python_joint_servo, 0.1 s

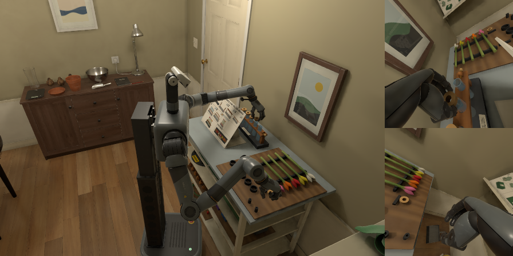R joints 11 35 0 125 30 -95 22, 535 -308 212, -2 0 -100, 100 1 -2, 25, tips 17 26 123, 25 67 125, 6 68 125, -13 40 67. L joints 30 64 -11 76 87 -74 -39, 621 464 183, 0 1 -100, -77 63 0, 30, tips 16 -24 123, 26 -70 124, 6 -71 124, -14 -43 56. Torso joints 733. Base. Camera 182 -1159 1186, -2 83 -56, 100 3 0
right.servo_j([0.199, 0.608, -0.002, 2.189, 0.520, -1.664, 0.385])
right.gripper.move(0.025)
right.move_thumb(0.017, 0.026, 0.123)
right.move_index(0.025, 0.067, 0.125)
right.move_middle(0.006, 0.068, 0.125)
right.move_ring(-0.013, 0.040, 0.067)
left.servo_j([0.528, 1.109, -0.188, 1.330, 1.514, -1.286, -0.679])
left.gripper.move(0.030)
left.move_thumb(0.016, -0.024, 0.123)
left.move_index(0.026, -0.070, 0.124)
left.move_middle(0.006, -0.071, 0.124)
left.move_ring(-0.014, -0.043, 0.056)
torso.move(0.733)
base.move(0.000, 0.000, 0.000)

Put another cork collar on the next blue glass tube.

right.move_ring(-0.013, 0.040, 0.066)
left.servo_j([0.532, 1.106, -0.192, 1.317, 1.524, -1.302, -0.689])
left.gripper.move(0.015)
left.move_thumb(0.017, -0.038, 0.120)
left.move_index(0.025, -0.063, 0.123)
left.move_middle(0.006, -0.064, 0.122)
left.move_ring(-0.013, -0.042, 0.057)
